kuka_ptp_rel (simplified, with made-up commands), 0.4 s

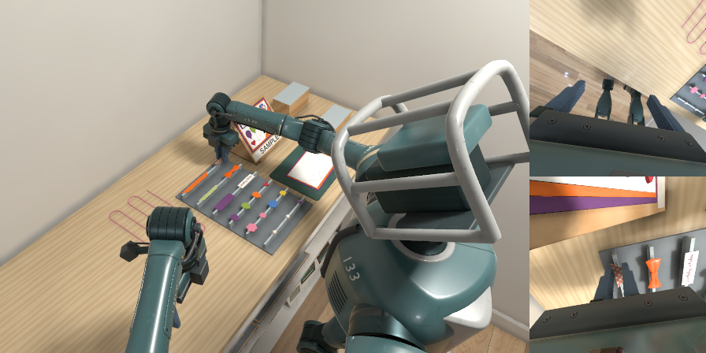R joints 61 43 -43 52 -122 95 -74, 563 -461 37, 1 0 -100, -95 31 -1, 16. L joints 101 35 -83 109 -77 100 -104, 403 110 229, 0 0 -100, 0 -100 0, 110. Torso joints 421. Base. Camera 173 421 920, 18 -68 -71, -96 -29 2

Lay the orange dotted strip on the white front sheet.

R: PTP_REL {A1 -13.28, A2 13.32, A3 5.99, A4 24.29, A5 7.57, A6 2.90, A7 -0.36}
R: GRIP(14.5)
